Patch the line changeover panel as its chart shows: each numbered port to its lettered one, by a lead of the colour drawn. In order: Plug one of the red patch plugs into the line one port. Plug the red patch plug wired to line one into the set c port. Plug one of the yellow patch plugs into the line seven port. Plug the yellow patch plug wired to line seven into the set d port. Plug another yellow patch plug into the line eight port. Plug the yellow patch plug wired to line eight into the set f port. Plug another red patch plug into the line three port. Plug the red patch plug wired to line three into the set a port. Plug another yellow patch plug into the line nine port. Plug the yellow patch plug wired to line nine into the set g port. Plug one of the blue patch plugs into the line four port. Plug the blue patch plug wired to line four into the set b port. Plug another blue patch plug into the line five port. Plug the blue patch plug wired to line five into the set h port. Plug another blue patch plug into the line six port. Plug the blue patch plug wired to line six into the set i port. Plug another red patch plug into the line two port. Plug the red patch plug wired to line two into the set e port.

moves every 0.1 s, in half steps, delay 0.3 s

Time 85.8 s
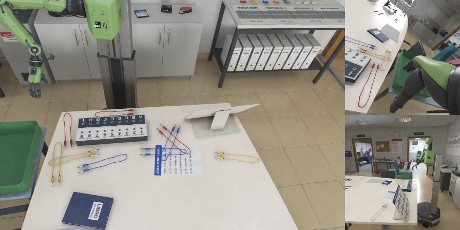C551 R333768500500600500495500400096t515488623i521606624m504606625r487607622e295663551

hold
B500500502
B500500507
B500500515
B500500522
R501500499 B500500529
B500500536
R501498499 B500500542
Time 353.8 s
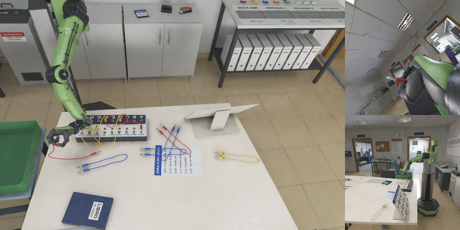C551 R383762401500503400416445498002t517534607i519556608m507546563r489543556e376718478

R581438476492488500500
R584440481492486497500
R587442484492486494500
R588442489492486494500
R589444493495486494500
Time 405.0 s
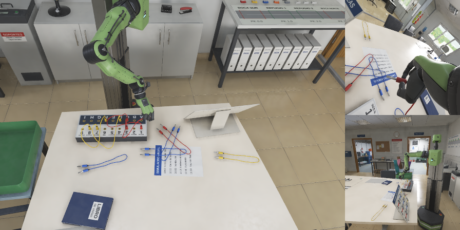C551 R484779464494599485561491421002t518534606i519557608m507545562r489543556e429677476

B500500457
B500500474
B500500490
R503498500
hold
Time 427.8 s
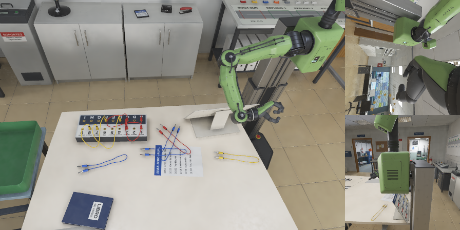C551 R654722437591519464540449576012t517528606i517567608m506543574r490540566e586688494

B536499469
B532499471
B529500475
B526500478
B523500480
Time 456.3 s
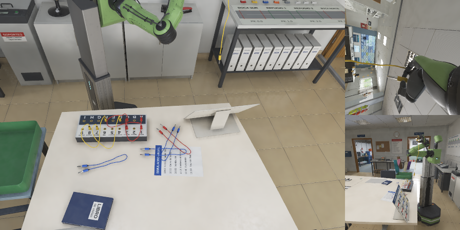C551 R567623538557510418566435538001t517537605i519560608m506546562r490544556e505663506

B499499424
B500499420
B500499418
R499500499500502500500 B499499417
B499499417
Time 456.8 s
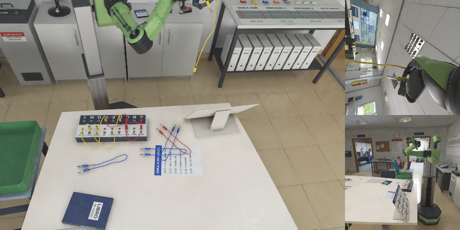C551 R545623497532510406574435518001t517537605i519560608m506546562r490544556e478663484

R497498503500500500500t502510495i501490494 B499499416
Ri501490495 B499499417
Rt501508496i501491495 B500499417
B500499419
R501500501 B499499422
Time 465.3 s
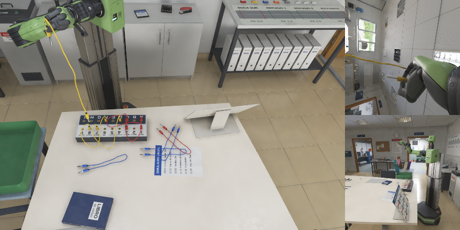C551 R405623428440510421556435449001t517537605i518560607m506546562r490544556e353663479

hold
hold
hold
hold
hold
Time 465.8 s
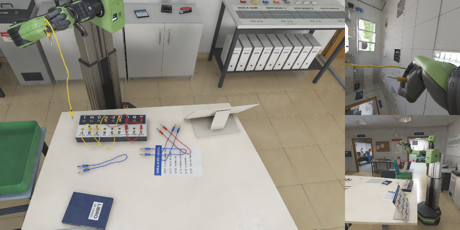C551 R405623428440510421556435449001t517537605i518560607m506546562r490544556e353663479

hold
hold
hold
hold
hold
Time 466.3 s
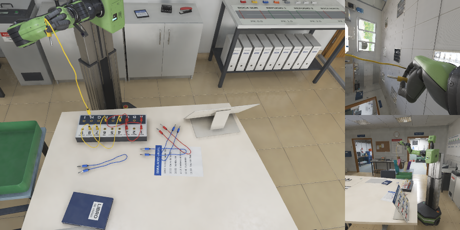C551 R405623428440510421556435449001t517537605i518560607m506546562r490544556e353663479

hold
hold
R503500500500500500500
R509506492501498501500
R516514485504494504500
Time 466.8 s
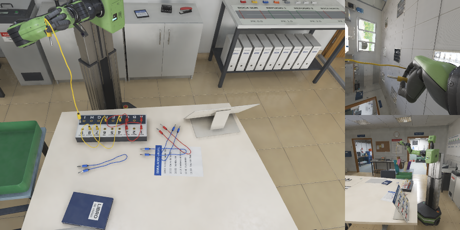C551 R405623428440510421556435449001t517537605i518560607m506546562r490544556e353663479

R525522480507492504500
R531528474507490504500
R535534467507488507500
R539538466508486509500
R545544463510484507500
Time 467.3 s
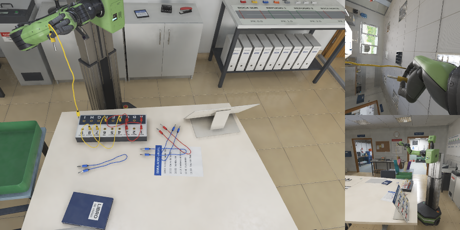C551 R409627424443511418560438450001t517537605i518560607m506546562r490544556e355666477

R552550459510480507500
R558556454510478507500
R560562450508476506500t502510495i502490495
R564566448507474504500t502512494i502488494
R568570444506472503500t503514492i503486492
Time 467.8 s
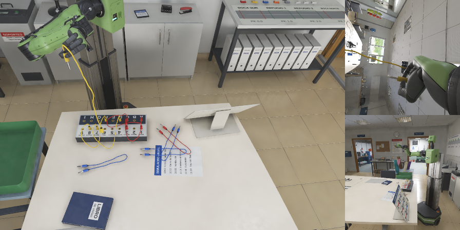C551 R422639413455514412572447455001t517537605i518560607m506546562r490544556e360677475

R571574441506470500500t503516491i503485491
R571576439503468497500t503518490i504483490
R570576440500468494500t503519488i503481488
R564576443499468490500
R557572449496472487500
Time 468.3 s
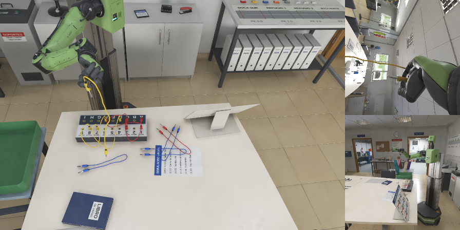C551 R440658398478519404583451472000t517538605i520560607m506546562r490544556e370694474

R549568456496474487500
R544560465495478489500
R539556472495482489500
R533548480495484489500t503515491i503485491
R527544485495486489500t502511494i502489494m500500499r500500499
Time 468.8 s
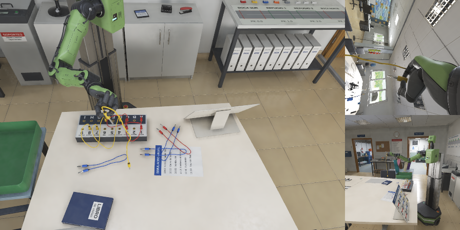C551 R457678383505517402582443495000t517538605i518560607m506546562r490544556e382709476

R523538489496488490500t501508496i501491496
R519534494496490493500
R516528496497492494500
R513522499497494494500
R508510500
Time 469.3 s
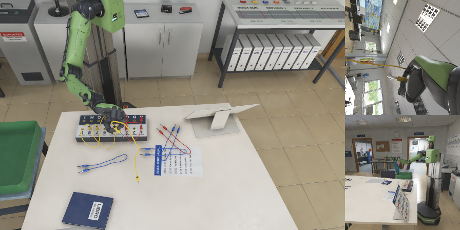C551 R466691378520511403576435508001t517537605i518560608m506546562r490544555e392716478

hold
hold
hold
hold
hold
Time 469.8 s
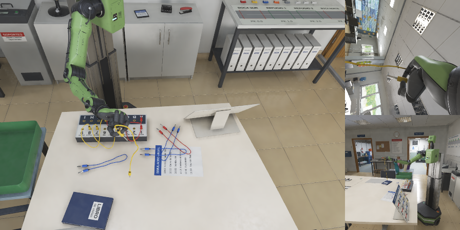C551 R468694378523509403573433512001t517537605i518560608m506546562r490544555e396717479

R499502501
R494514503496498504500
R488528508493498510500
R484540512488496514500
R478546515485496517500
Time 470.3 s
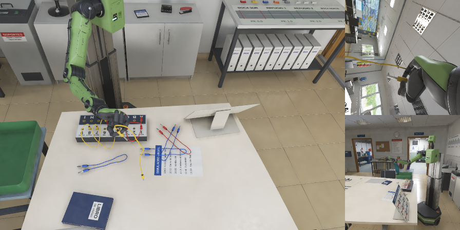C551 R468695378524509403574433512001t517537605i518560608m506546562r490544555e396717479

R474556519485494519500
R469564526484492521500
R464570531481490523500
R459576535479488525500
R452582542479486528500t502510495i502490494m500499501r500500501
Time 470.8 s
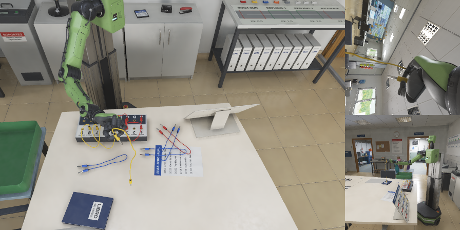C551 R463707382527500404582448523001t517537605i518560608m506546562r490544555e389720482

R449586551479484528500t502512494i502488493
R443588559481482526500t502514492i503486492m500500501
R438590566484480526500t502516491i503485491
R435588572485480525500t503518489i504483489
R435584574488480522500t503519488i503481488
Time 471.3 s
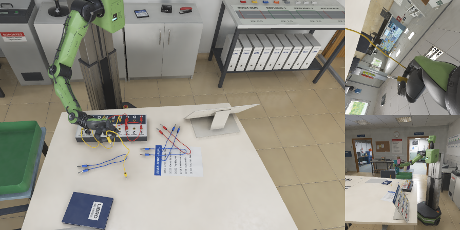C551 R451729394540490409588475541000t517537605i518560608m506545562r490544555e375722487

R435582577492480518500
R432578580497480517500
R432574583501482516500
R432570586504484513500
R432568588505484511500
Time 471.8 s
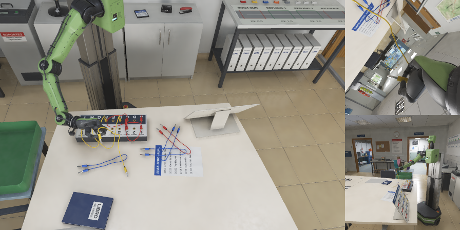C551 R434753414559491420581498559000t517538605i519560607m506545563r490544556e360721495

R432566588508486512500
R435564588512490510500
R435560588514494509500
R439556584517496509500
R445552579517500509500t503518489i503483489
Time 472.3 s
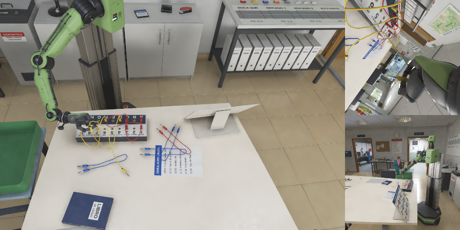C551 R415773438570502429571504570000t517538605i519560607m506545563r490544556e348720504

R452550572517504509500
R458548564518506510500t503515492i502486492m500500499
R463546554517508512500t502510495i501490495r500500499
R466542546515510510500t502508496i499491495
R471538536514510509500
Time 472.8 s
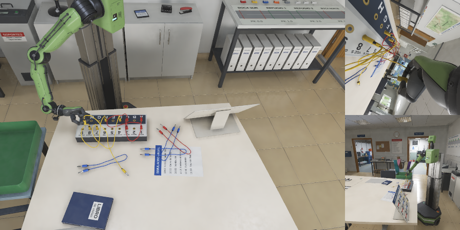C551 R400789460569519430571499570000t516538605i520560607m506545563r490544556e340719515

R474532530512510510500r500500501
R479526525510508510500
R484520518507506507500
R493510510
R497504503501502501500
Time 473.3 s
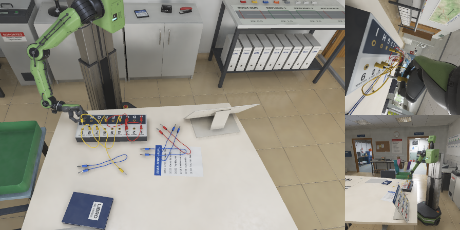C551 R391800470560534428577497563001t517537605i518560607m506545562r490544555e336720523

R500500500
hold
hold
hold
R496510498503506497500
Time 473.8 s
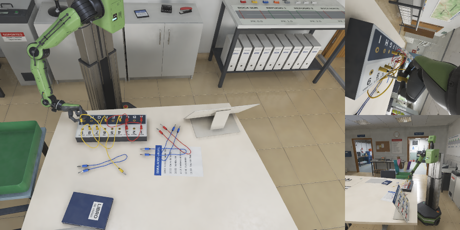C551 R390802472558537427579498561001t517537605i518560607m506545562r490544556e335720525

R492522494509514495500
R490530490513518493500
R490536490513520493500
R495534494507518496500
R499526499503512497500
R499514501m500500501
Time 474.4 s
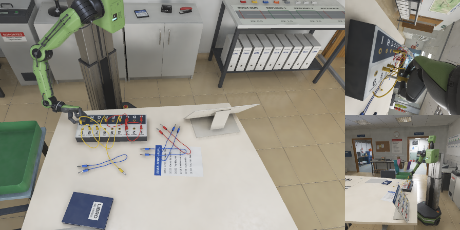C551 R388806471553540425584492554001t517537605i518560607m506545562r490544556e338724527

hold
hold
hold
hold
hold
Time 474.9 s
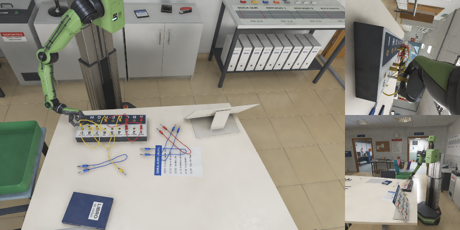C551 R387812470547541422588488546001t517537605i518560607m506545563r490544556e343730529

R501500501
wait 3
R500502500500502500500
R500504500
R501506499497504500500
R501510499
R501510501500504500500
R501508501500504500500
R500506500
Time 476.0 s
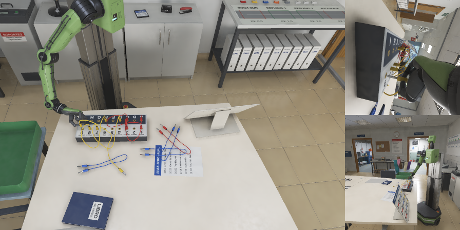C551 R387813470546541421589488545001t517537605i518560607m506545563r490544556e344731530

R500504500500502500500
hold
hold
R500500500
hold
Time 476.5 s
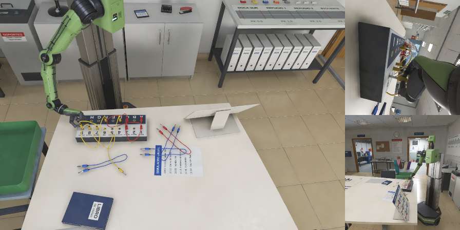C551 R387815470544540419590488543001t517537605i518560607m506545563r490544556e346733530

hold
R501504501500502500500
R500506503501504499500
R499510501501504499500
R500514500500506500500
R500518500501506501500t502510495i502490495
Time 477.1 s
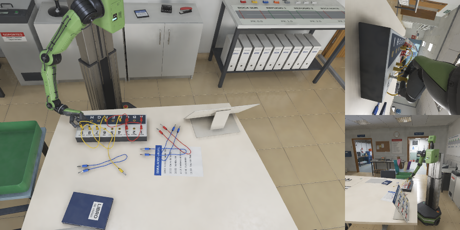C551 R387816470543540419590488542001t517537605i518560607m506545563r490544556e346733530

R500520500501508501500t502512494i502488494
R500520500500508500500t503514492i503486492
R497522500499508501500t503516491i503485491
R497522500500508503500t505518490i504483489
R497520500501506501500t505519489i504481488
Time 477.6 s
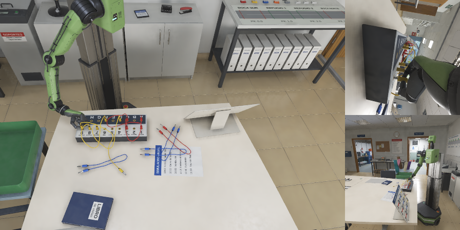C551 R387819470539541418592487537000t516537605i518560607m506545563r490544556e350736531

R496516501501506501500
R497514503
hold
R497512500
hold
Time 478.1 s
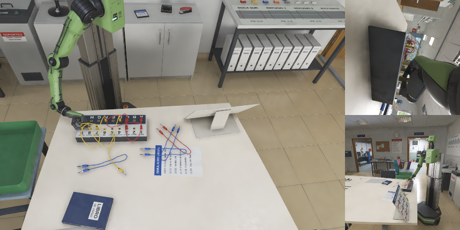C551 R387822470536540416593487533000t514538604i518560607m506545563r490544556e355739531

hold
Rt506514493i503485492
R496508501t502505498i501494498
Rt500499500i500501500
R497506500t500498501i500501500
R499502499499500501500t501497500i500502499
R500496500t501496500i500503499
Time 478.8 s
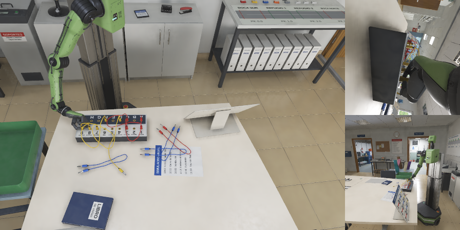C551 R387823470535541416594486532000t513538604i518560607m506545563r490544556e355740531

Rt502493502i499504500m500499505r500498504
R500494500499498499500t503493503m500498507r500497506
R499478499500494497500t503495502m500498507r500497507
R497458500502486496500m500500506r500499505
R493432510503476494500t502499500m500500504r500500504
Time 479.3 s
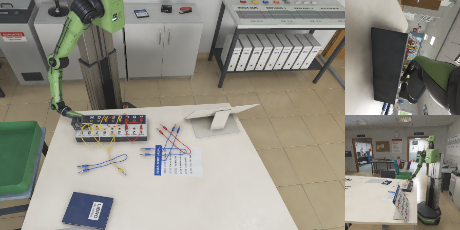C551 R386823470535541416594487533007t513533605i518565607m506545564r490543557e354740531

R488412519503466492500t501499500m500500503
R487410524500464489500m500500502
R487418524500466486500r500500501
R491434520502472487500
R494452514499480490500
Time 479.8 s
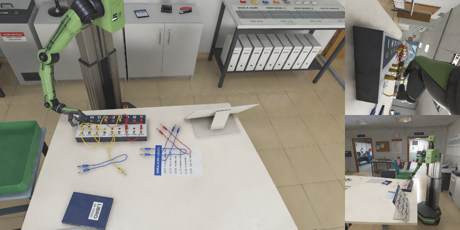C551 R385810472551541424586483548012t517528607i517567607m506543573r490541565e342729529

R497474508
hold
R500498500500500500500
hold
R502498496
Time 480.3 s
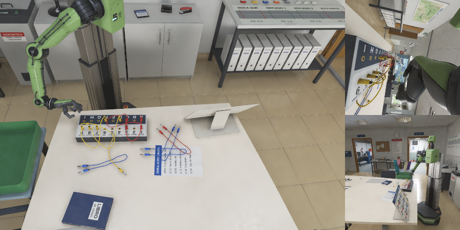C551 R384795477569535437572475565013t517527607i517567607m506543574r490541566e335718524

R512492481503498500500
R524484458507498502500
R538476432514496506500
R548470411518500510500
R538480426519504512500
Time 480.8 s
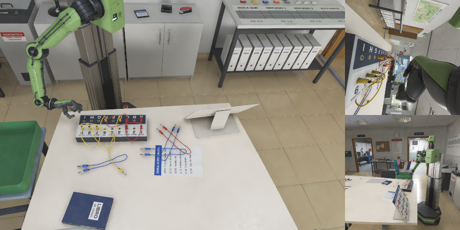C551 R385794475570536438571475566013t517527607i517567607m506543574r490541566e335718523

R517492465511504506500
hold
R497500503
hold
hold
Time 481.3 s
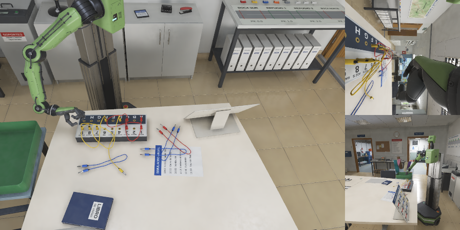C551 R393789458567549444573471562013t517527607i517567607m506543574r490541566e337713511

hold
hold
R501500501
hold
hold
